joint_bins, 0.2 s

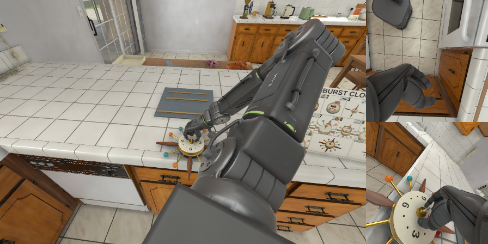R joints 27 117 -84 118 52 6 33, 272 -496 70, 0 -1 -100, 99 15 0, 16, tips 12 19 104, 13 59 105, 5 36 63, -8 34 55, -18 33 50. L joints 11 97 -30 83 73 -62 -110, 382 714 170, 28 85 -44, 16 41 90, 21, tips 10 -18 104, 17 -47 105, 0 -56 107, -8 -34 51, -18 -31 46. Torso joints 849. Base. Head -62 43. Camera 91 -73 605, 35 -64 -68, -88 -47 0

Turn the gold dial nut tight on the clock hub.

71 130 165 109 93 173 137 51 128 128 128 128 128 128 128 128 128 128 128 128 128 128 128 128 128 128 128 128 128 128 66 128 128 128 128 128 128 128 128 128 128 128 128 128 128 128 128 128 128 128 128 128
